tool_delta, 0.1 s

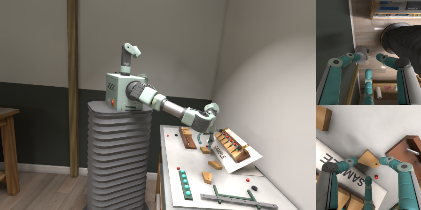R 373 470 1089, 0 100 0, -28 0 96, 59, tips 0 -38 147, 32 19 146, -33 19 147. L -126 349 1652, 0 100 0, 51 0 -86, 44, tips 0 30 147, 25 -15 146, -26 -15 147. Base. Camera 547, 2 21 98, 100 -9 0

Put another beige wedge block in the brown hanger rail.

R500499527500500500501t500500500i500500500m500500500 L500500500500500500501t500500499i500500500m500500500 B500500500
